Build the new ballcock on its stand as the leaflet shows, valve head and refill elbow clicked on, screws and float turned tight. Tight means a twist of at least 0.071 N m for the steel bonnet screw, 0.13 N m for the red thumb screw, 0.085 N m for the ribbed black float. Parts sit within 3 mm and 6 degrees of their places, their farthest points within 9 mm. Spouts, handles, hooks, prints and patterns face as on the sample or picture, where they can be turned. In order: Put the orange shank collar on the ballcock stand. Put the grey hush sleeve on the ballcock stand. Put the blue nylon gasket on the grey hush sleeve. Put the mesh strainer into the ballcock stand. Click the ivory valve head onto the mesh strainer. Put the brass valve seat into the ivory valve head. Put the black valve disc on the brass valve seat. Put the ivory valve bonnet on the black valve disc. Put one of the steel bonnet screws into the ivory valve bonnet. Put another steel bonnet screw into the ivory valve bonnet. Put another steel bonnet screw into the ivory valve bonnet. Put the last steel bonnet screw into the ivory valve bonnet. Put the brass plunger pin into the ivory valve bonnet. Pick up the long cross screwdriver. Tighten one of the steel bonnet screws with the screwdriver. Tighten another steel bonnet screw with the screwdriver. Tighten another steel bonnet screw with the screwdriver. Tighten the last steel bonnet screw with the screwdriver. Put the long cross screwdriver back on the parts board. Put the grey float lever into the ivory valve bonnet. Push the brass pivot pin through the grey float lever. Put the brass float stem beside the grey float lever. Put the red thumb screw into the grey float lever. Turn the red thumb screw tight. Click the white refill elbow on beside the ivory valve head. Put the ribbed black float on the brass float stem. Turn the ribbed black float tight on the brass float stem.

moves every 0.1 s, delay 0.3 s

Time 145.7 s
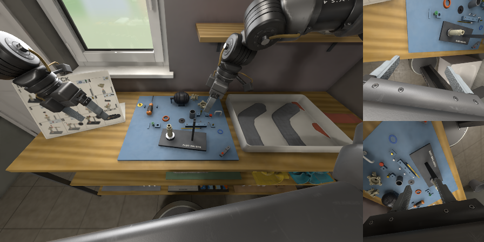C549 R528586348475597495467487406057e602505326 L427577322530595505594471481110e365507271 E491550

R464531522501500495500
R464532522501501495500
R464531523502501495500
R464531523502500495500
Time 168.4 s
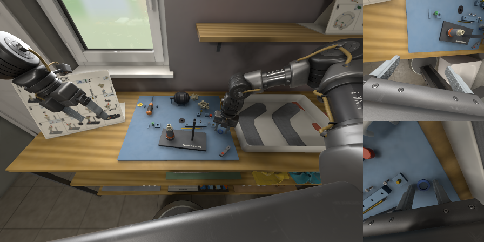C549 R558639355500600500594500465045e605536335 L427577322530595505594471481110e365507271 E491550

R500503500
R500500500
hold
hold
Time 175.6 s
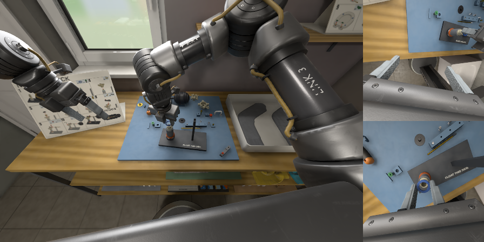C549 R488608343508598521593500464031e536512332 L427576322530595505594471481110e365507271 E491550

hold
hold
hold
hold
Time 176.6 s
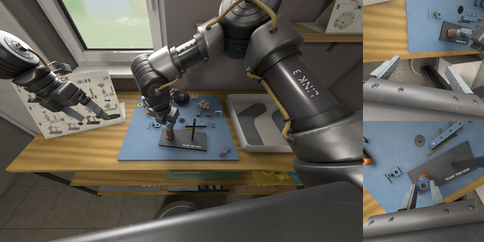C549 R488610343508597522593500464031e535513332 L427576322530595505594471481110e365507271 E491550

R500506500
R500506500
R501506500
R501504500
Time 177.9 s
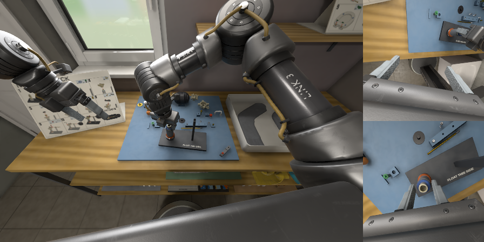C549 R488615343508598521593500464038e535517333 L427576322530595505594471481110e365507270 E491550

R501478500500501501500e506482495 L523520509499499504460
R508475503499504504500 L534529514498499505460
R517479507498508507500 L538532517498498506460
R523483510497512510500 L539536521499498507460
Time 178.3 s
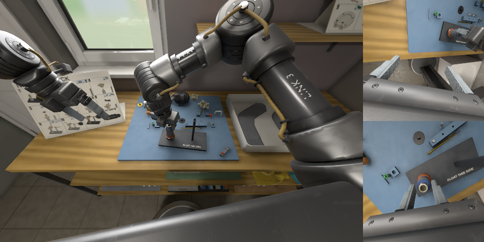C549 R488614343508597521593500464038e535516333 L428578323530595506594472482110e366507272 E491550

R525485510497514511500 L536536524499498507460
R525485510496514512500 L532537527499498506463
R524485510496514511500 L528536530499498506500e547514538
R525486510495514511500 L523536533499498507500
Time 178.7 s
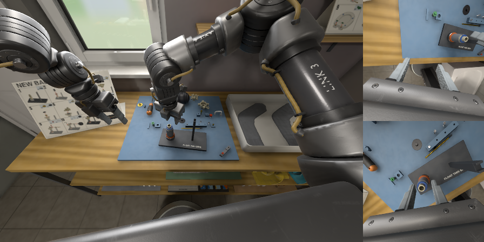C549 R493605345501598519589507454038e547510334 L443591330521598503597480485057e380509290 E491550

R525486510495514511500 L519536537500498507500
R526485510494515511500 L516536540500498507500
R525485510494514511500 L512534541499498506500
R524485509493514510500e545505492 L508530538499498506500
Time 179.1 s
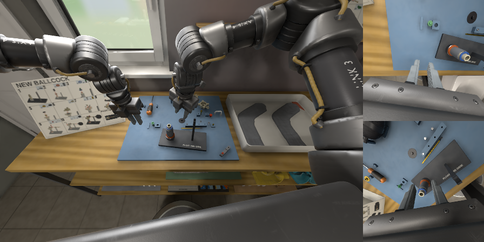C549 R503598350489598514575518437038e569510336 L454606342512599501599488488020e399515307 E491550

R524486509493514510500e543504490 L505524532500499505500
R525485510492514510500 L502513519
R525485510492513510500 L500504507
R524485509491513510500
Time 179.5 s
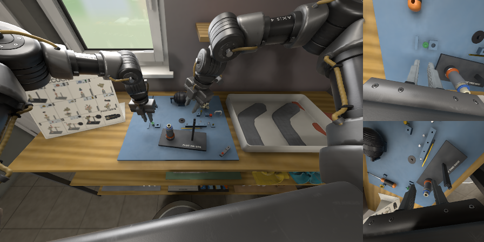C549 R513592354476597509558522421038e589513334 L460620358503600499599497490020e418525317 E491550

R524484509491513510500
R525485510491513509500
R525485510490513509500
R524485510490513509500
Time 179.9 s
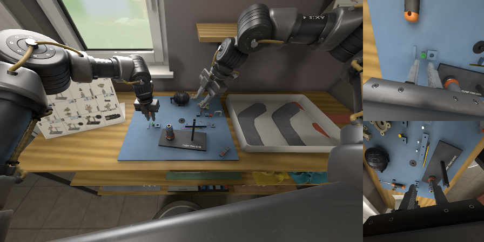C549 R525586358461592503536518408038e609517328 L461624363500600500600500490020e424529319 E491550

R523485510490512508500
R520487508491510507500
R516490506493508505500
R509495503496505503500
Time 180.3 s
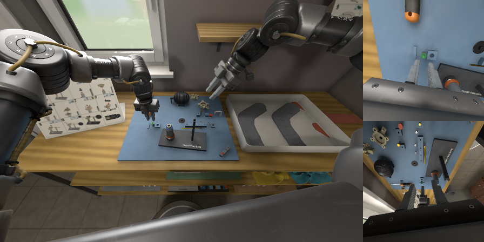C549 R534580362451587499518509402038e618520324 L461624363500600500600500491020e424529319 E491550

R503498501
hold
hold
hold
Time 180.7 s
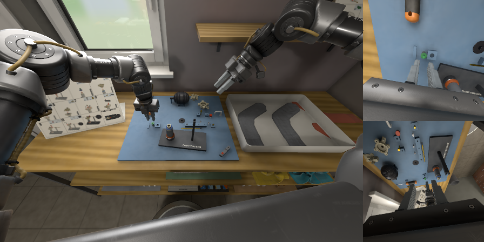C549 R541576365444583497506500400038e623522321 L461624363500600500600500491020e424529319 E491550

L500508503
L501516506500500501500
L501519505
L501517503
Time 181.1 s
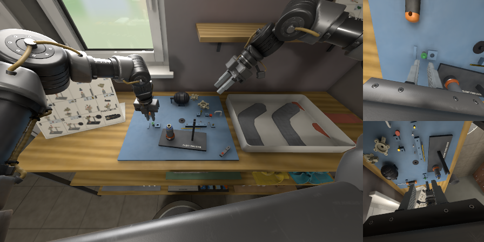C549 R541576365444583497506500400038e623522321 L461624363500600500600500491020e424529319 E491550

L500513501
L499509500
L499504500
hold
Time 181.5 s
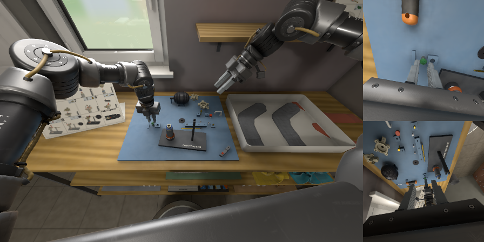C549 R541576365444583497506500400038e623522321 L461631364500600499600500491020e426534321 E491550

hold
L500500500500500500496
hold
hold
L500500499500500500496
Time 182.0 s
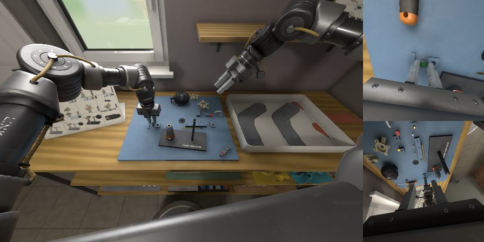C549 R541576365444583497506500400038e623522321 L461633365500600500600500491020e426536321 E491550

hold
L500500500500499500497
hold
L500500500500500500497
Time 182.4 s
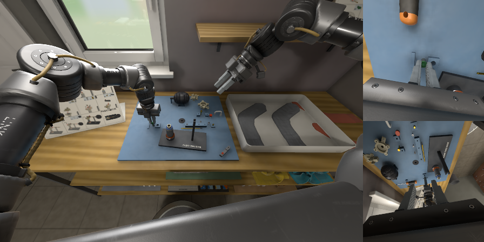C549 R541576365444583497506500400038e623522321 L461633365500600500600500490012e426536321 E491550

hold
hold
hold
hold
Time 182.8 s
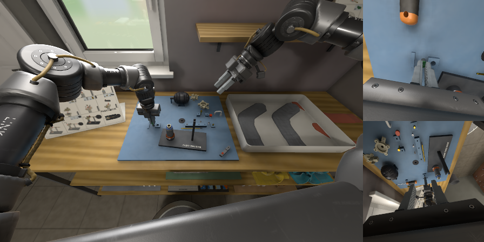C549 R541576365444583497506500400038e623522321 L461633365500600500600500491007e427536321 E491550

L500489499
L501478499
L506467495
L512463490
L519458484500501500500
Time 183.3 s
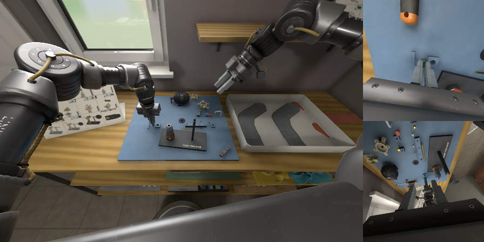C549 R541576365444583497506500400038e623522321 L461631364500600500600500491007e426535321 E491550

L525457480e507467491
L530460476500501500500e511467490
L533465472e514474492
L537474469499501500500
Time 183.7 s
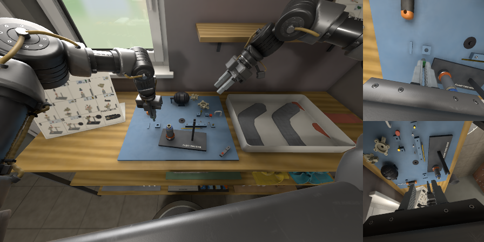C549 R541576365444583497506500400038e623522321 L468613359500600500600500490007e427521318 E491550

L538485469499501500500
L529497476
L518505486500501500500
L508507494
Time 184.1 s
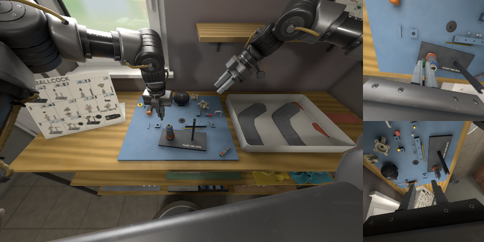C549 R541576365444583497506500400038e623522321 L481602348499600500599501489007e431513315 E491550

L503504497
hold
hold
L500500500
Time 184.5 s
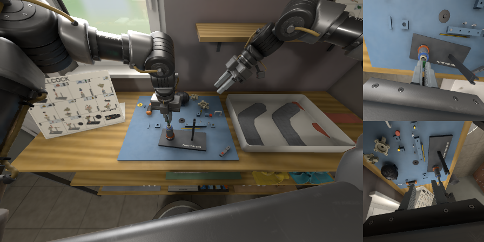C549 R541576365444583497506500400038e623522321 L488603343499600500599501488007e436513315 E491550

hold
hold
hold
L500501500
L500503500
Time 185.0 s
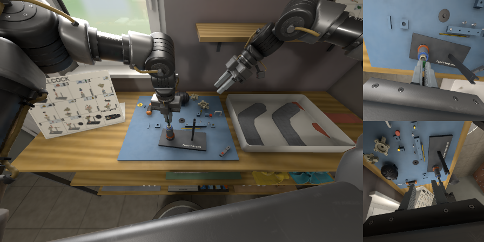C549 R541576365444583497506500400038e623522321 L488603343499600500599501488007e436514316 E491550

L500505500
L499506500
L499506500
L500506500
L500505499
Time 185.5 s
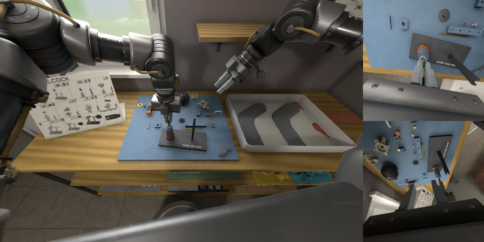C549 R541576365444583497506500400038e623522321 L488604343499600500599501488007e436514316 E491550

L500505499
L500506500
L500506500
L500506500
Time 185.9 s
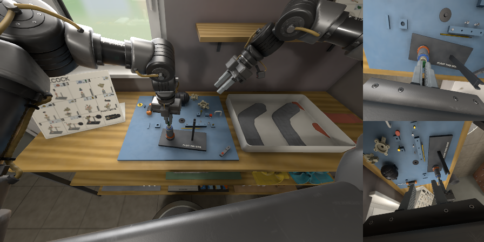C549 R541576365444583497506500400038e623522321 L488607343499600500599501488007e436516317 E491550

L500506500
L500504500
hold
hold
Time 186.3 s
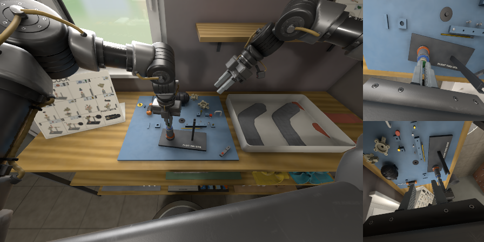C549 R541576365444583497506500400038e623522321 L488610343499600500599501488007e437518317 E491550

L500500500500500501507
hold
L500500500500500500500
hold
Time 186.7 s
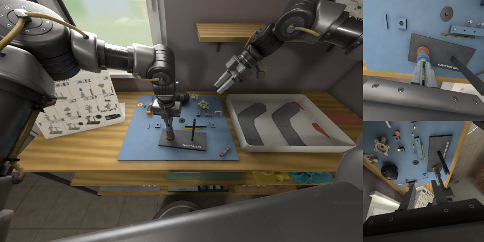C549 R541576365444583497506500400038e623522321 L488610343499600500599501488007e437518318 E491550

hold
hold
hold
L500492499
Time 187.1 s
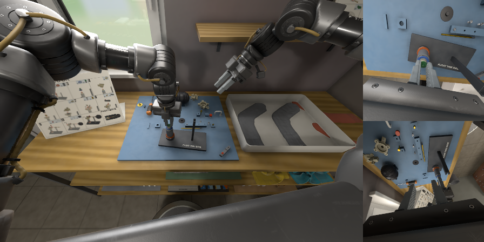C549 R541576365444583497506500400038e623522321 L488610343499600500599501488014e437518317 E491550

L499486500500499500500
L494484502500494501500
L490487504500488503500
L486491506501484504500
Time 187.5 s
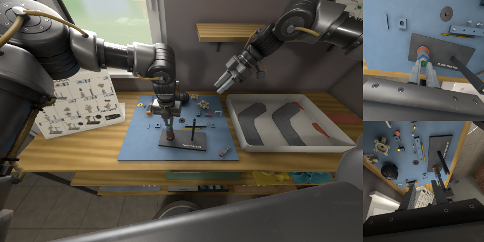C549 R541576365444583497506500400038e623522321 L488608343499600500599501488014e437518317 E491550

L484495507501482505500e503490496
L483497507501482505500e505488495
L483497507502482505500e504491496
Re499496499 L483497507503481505500e502497498
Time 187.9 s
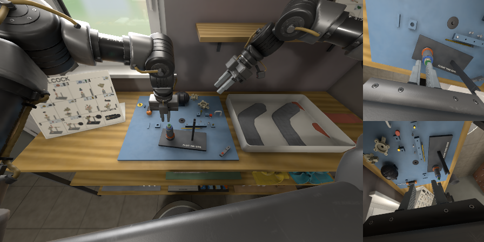C549 R541576365444583497506500400038e623522321 L484604345495600500600505506014e436515316 E491550

L483497507503481505500e503495498
L483497507502481505500e505493497
L483496508503482505500e504494497
L484496507503482505500e502498499
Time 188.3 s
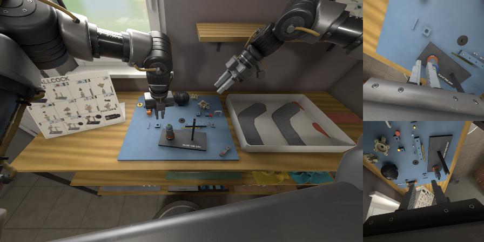C549 R541576365444583497506500400038e623522321 L477602348488599501594511532014e437511315 E491550

L484497507504482505500e503496498
L483497507504482505500e505494497
L483497508505482505500e504496497
L484496507505482504500e502499499
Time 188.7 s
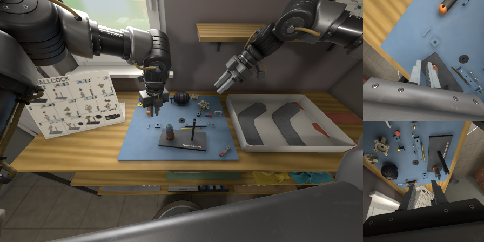C549 R541576365444583497506500400038e623521320 L470601351481598500581516556014e439509314 E491550

L483497507505482504500e501500500
L483497507505482505500e504499500
L483497507505482505500e507497499
L484496507506482505500e505499499
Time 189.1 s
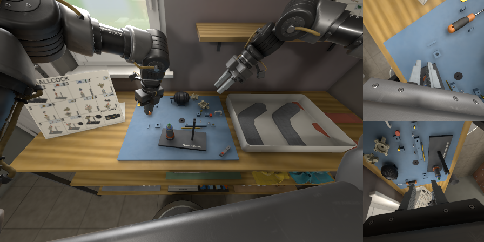C549 R541575365444583497506500400038e623521320 L463600354474597501563516576014e440508313 E491550

L483496507506482505500e503501500
L483497507507482505500
L483497508507483504500
L483497507507483504500e504501500
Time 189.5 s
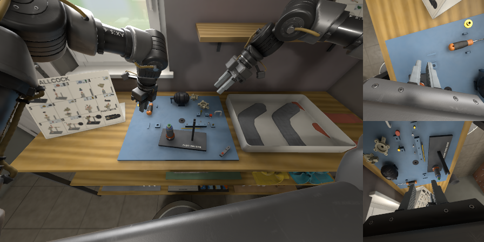C549 R541576365444583497506500400038e623521320 L456599357467595501540513591014e442507313 E491550

L484496507507483505500e507498498
L487496506506486504500e507499499
L490497504505490503500
L494499502503494502500
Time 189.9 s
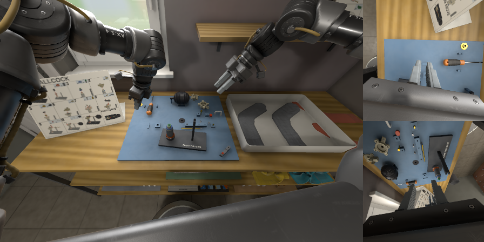C549 R541576365444583497506500400038e623521320 L449597360461592501515505599014e443508313 E491550

hold
hold
hold
hold
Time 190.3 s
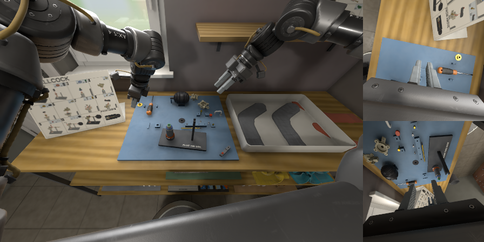C549 R541576365444583497506500400038e623521320 L445596361458591501502500600014e444508313 E491550

B500500494
B500500483
B500500470
R503500499 L502499500 B500500458
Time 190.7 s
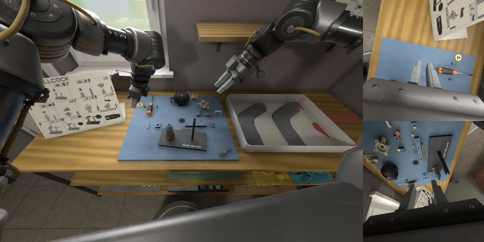C549 R541576365444583497506500400038e623521320 L445596361458591501502500600014e444508313 E491550

L503499500 B500500448
B500500439
B500500432
R500499499 L500500500 B501500426
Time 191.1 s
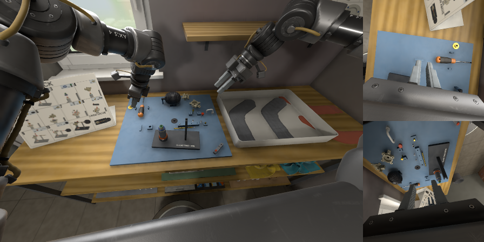C549 R541576365444583497506500400038e621521323 L446596361458591501502500600014e443508312 E491550

B501500423
R501500500 B501500422
B501500421
B501500425
